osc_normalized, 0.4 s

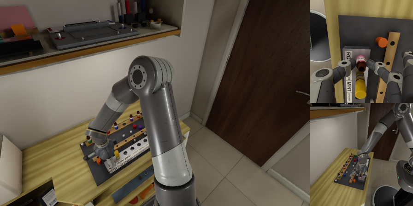R 496 100 68, 4 1 -100, 100 7 4, 22, tips 0 -24 176, 30 101 174, 0 21 178, -30 96 176. Base. Camera 11 110 841, 64 -42 -65, -56 -83 0

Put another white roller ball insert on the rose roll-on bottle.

[0.006, 0.003, 0.227, 0.000, 0.000, 0.000, 0.57, 0.000, -0.022, 0.001, 0.000, 0.104, -0.073, 0.000, 0.031, 0.001, 0.000, 0.112, -0.068, 0.000, 0.000, 0.000]
